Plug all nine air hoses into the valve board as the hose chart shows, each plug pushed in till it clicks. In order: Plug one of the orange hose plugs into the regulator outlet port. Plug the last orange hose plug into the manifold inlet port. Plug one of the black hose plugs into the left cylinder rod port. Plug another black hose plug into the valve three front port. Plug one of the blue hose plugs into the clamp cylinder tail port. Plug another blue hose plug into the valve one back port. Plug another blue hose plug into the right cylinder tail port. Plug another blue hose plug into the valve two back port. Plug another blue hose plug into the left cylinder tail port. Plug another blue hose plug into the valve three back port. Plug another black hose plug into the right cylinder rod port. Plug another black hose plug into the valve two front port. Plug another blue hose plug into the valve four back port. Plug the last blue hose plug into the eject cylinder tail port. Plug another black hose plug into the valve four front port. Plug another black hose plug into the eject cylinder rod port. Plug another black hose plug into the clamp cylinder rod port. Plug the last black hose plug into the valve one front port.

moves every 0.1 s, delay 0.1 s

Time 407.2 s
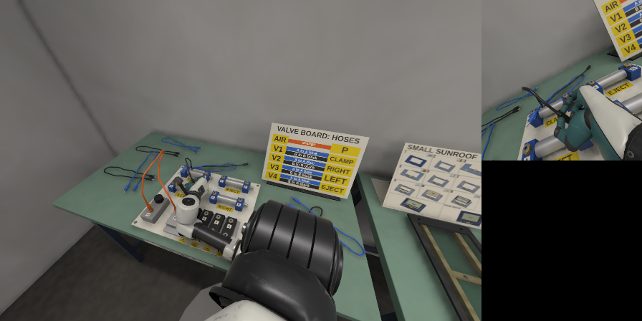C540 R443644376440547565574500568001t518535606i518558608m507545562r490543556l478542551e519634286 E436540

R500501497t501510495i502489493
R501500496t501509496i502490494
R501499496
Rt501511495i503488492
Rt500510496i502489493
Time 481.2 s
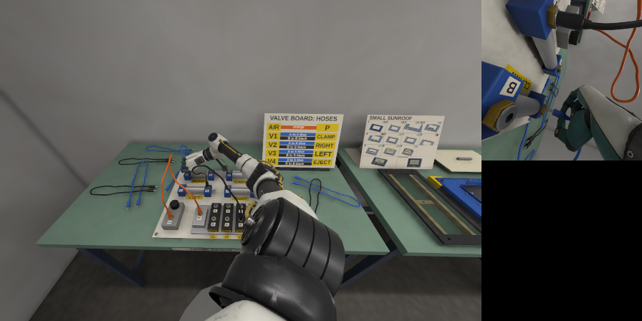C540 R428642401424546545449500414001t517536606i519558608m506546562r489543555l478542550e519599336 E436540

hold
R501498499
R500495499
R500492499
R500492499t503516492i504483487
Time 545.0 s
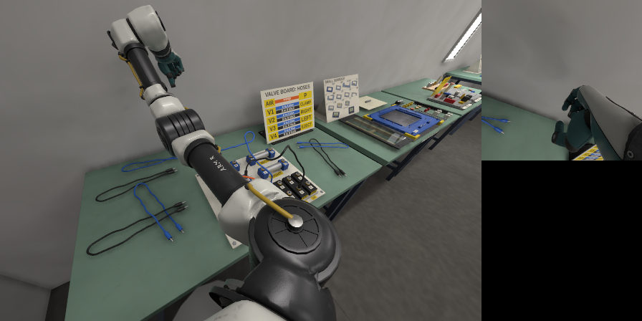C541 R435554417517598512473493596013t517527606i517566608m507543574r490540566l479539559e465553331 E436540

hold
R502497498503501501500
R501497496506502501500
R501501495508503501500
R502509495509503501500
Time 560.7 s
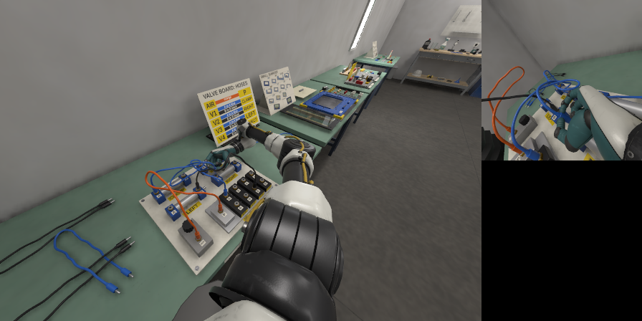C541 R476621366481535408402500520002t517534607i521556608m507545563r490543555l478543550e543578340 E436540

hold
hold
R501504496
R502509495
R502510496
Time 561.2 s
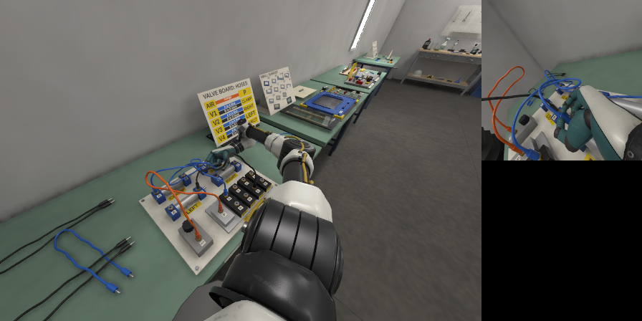C541 R476622365482535408402500520002t517534606i519556608m507545563r490543555l478542550e543578340 E436540

R501507497
R500505498
R501504500t500512494i502488493
R501504501t500514492i503486491
R501502502t499516491i501485490
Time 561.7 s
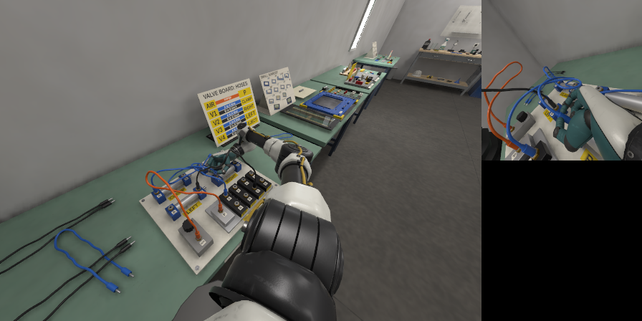C541 R476626365482535408402500520002t519534607i521556608m507545563r490543555l478542550e542582340 E436540

R501501502t500518489i500483488
R501499501t502520488i503481486
Rt502516491i503484489
R501497498t501511494i502488492m500500499l500501500
Rt501510495i502489493
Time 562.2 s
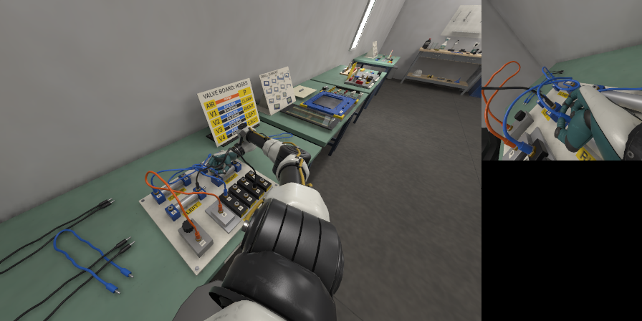C541 R477627366481535408402500520001t517535606i519556608m507545563r490543555l478542550e541583339 E436540

R500498498
Rt501511494
Rt501514493i499487492m500500501l500499500
Rt502516491i500485490
R499498497t502515492
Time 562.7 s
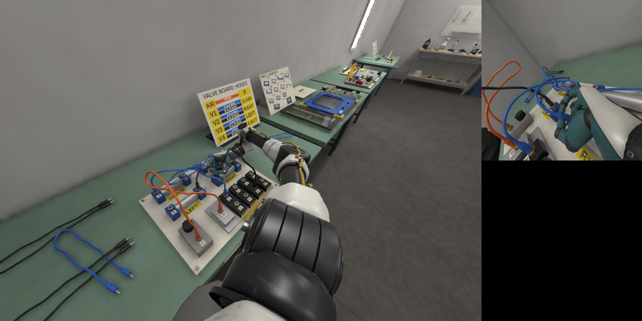C541 R477627366481535408402500520001t516534606i521556608m507545562r490543555l478542550e541583339 E436540

Rt502510495i502489493m500500499
hold
hold
R499494498i495492495m500500501
R499490497i494493496
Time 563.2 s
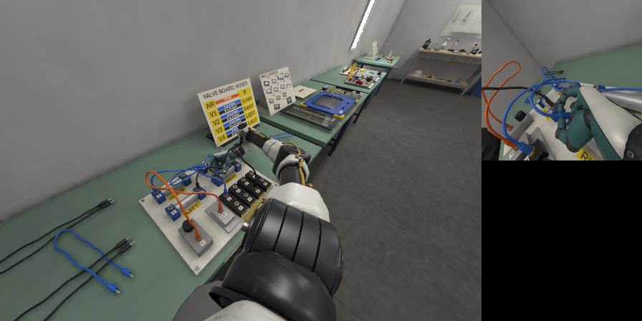C541 R477627366481535408402500520000t515535606i526554607m507545562r490543555l478542550e541583339 E436540

R499489497t504510495i497491495
R500492498i502489493
hold
R500497498
hold
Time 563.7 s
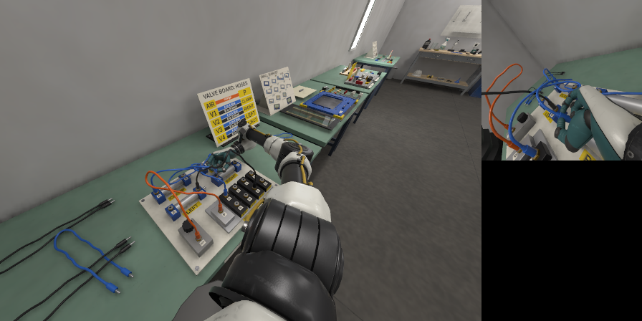C541 R476624366482535408402500520002t517534606i519557608m507545563r490543555l478542550e542581340 E436540

hold
R497499492
R494500486
R495503488
R498506494
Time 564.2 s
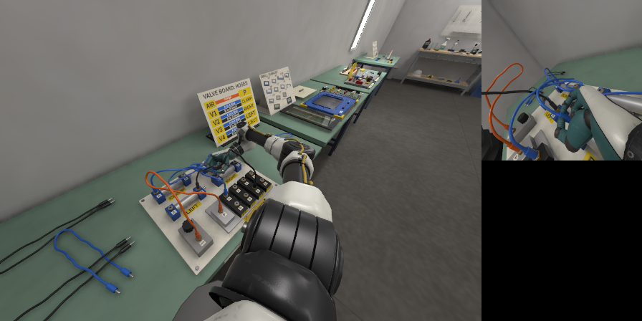C541 R475624363482535408402500520002t517534606i519557608m507545563r490543555l478542550e544579339 E436540

R500506499
R501504500
R501502500
R502500500t500512494i502487492l501500501
R502500501t501515492i503485490
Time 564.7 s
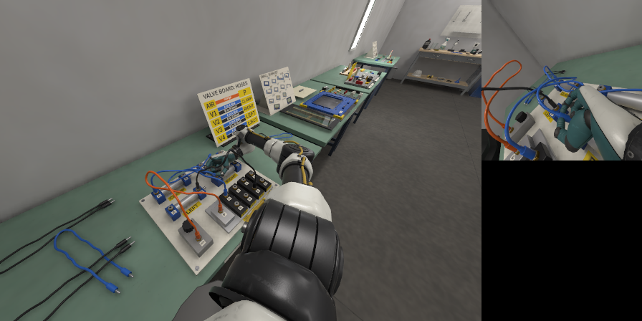C541 R475627363481535408402500520002t517534606i519557608m507545563r490543555l478542550e543582339 E436540

R503500502499500500500t501517490i503483488
R502499504t502519489i504481486
R502499506t502520487i505479484
Rt503521487
R502501502t502521487i505478483
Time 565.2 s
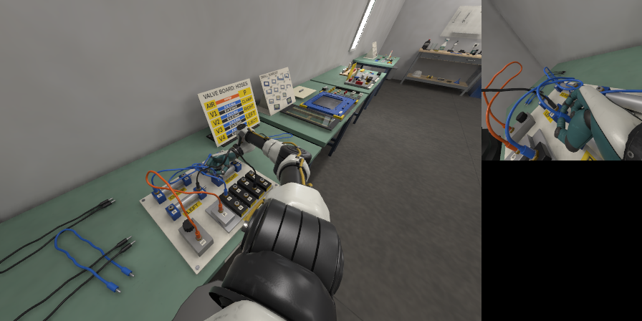C541 R475626365482534408402499519001t517535606i519557608m507545563r490544555l478542551e541583340 E436540

hold
R501501501
hold
R501499500
R500493499
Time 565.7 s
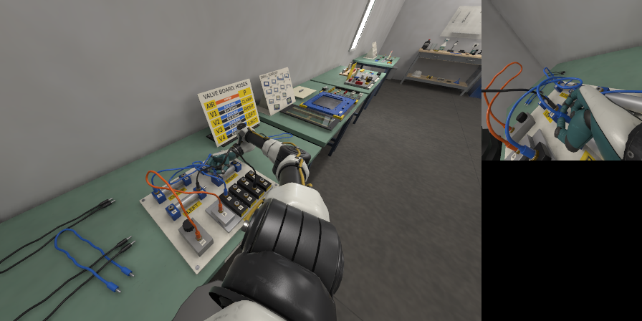C541 R476626366482534408402499519001t517535606i519557608m507545563r490544555l478542551e541583340 E436540

R499488497
R499487497t502518490i505480485
R499491497t501514493i504483488m500500499l500501499
Rt500509496i503487491r500500499
Ri503488492
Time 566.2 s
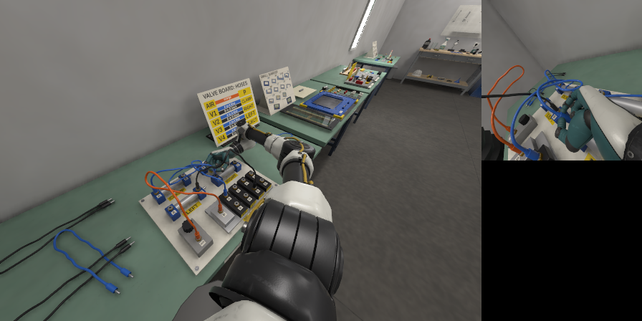C541 R475622365482534408402500520001t516535606i518557608m507545562r490544555l478542550e543579340 E436540

R500498498
Rr500500501l500499501
R501499498
R502501497
R502504496
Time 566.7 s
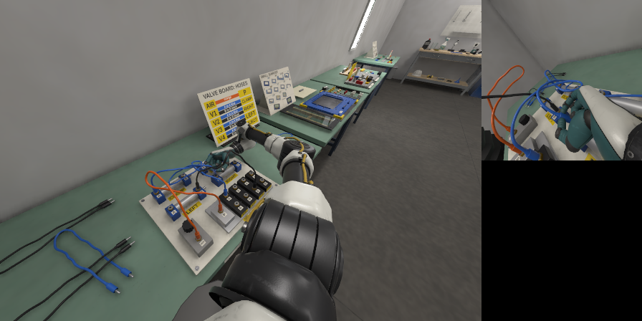C541 R475622365481534408402500520002t515534606i518557608m507545562r490543556l478542551e543579340 E436540

R501506497
R501506498
R501505499
R501503499
R501502500t500511495i503486490m500500501l501500500
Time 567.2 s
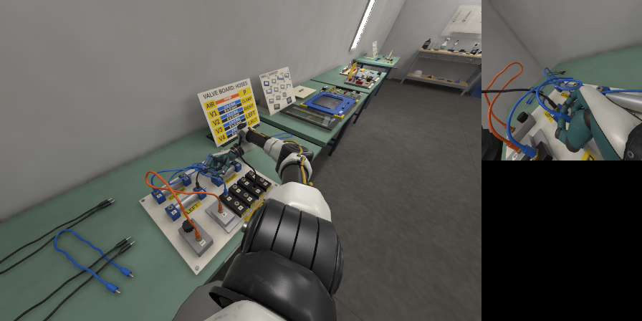C541 R476625364481534408402500520002t516534606i518556608m507545562r490543556l478542551e542581339 E436540

R502501502t500513494i503484489
R502501503t501516492i504483487
R502501504t501518490i503481485
R501501506t502520488i504480483
R500501507t502521487i504478482
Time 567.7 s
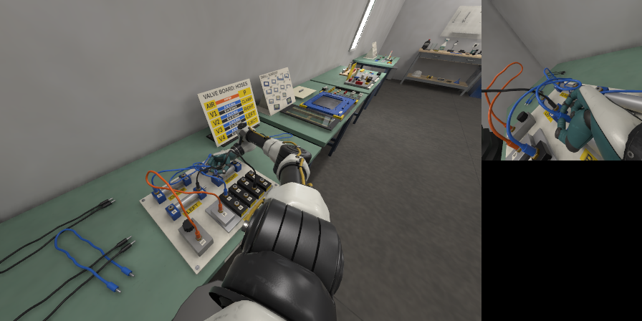C541 R476625366482534408402499519001t516535606i519556608m507545563r490544556l478542551e541583340 E436540

R499501507t502521488
R499502508
R497498506t503518490i504480484
R497497502t503513494i503484488m500500499r500500499l500501499
R499496496t502509496i502487491
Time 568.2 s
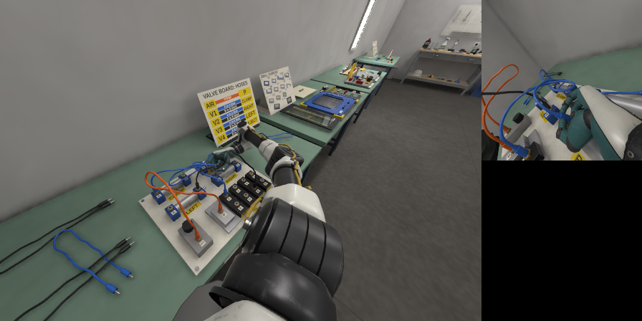C541 R476626370481534408402500520001t514535606i519556608m507545563r490544556l478542551e536585339 E436540

R501497493t502508497i503488491
hold
Rl500499501
hold
hold
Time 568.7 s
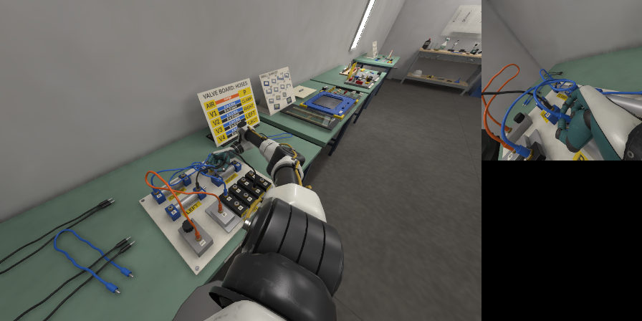C541 R476626369481534408402500520002t514534606i518556608m507545562r490543555l478542550e537585340 E436540

hold
hold
hold
hold
hold
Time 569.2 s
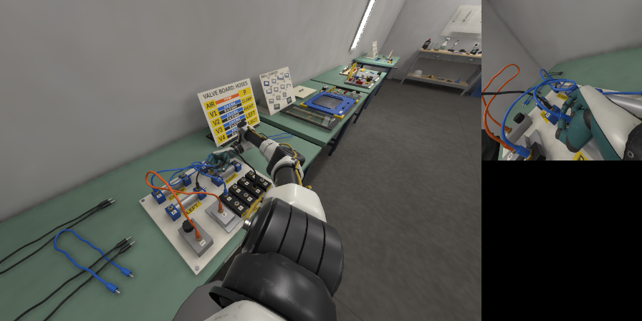C541 R476626369481534408402500520002t514534606i519556608m507545562r490543555l478542551e537585340 E436540

hold
hold
hold
hold
hold
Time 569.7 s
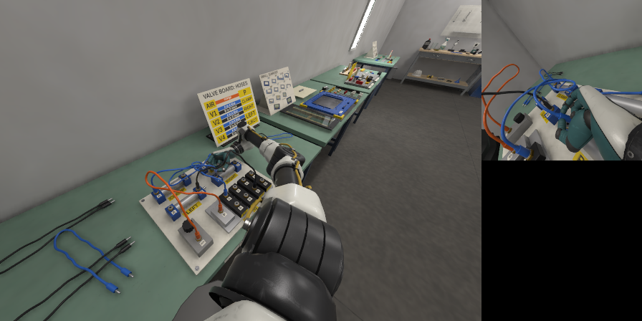C541 R476626369481534408402500520002t514534607i519556607m507545562r490543555l478542551e537585340 E436540

R499494496
R499491495
R499491492
R499494490
R499496491
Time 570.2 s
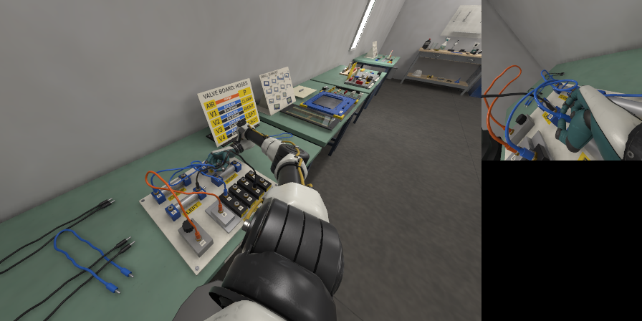C541 R475623367482534408402500520002t514534607i519556607m507545562r490543555l478542551e539583340 E436540

R499497494t501510495i502489493m500500501r500500501l501500500
R499498496
hold
Ri497493496
hold
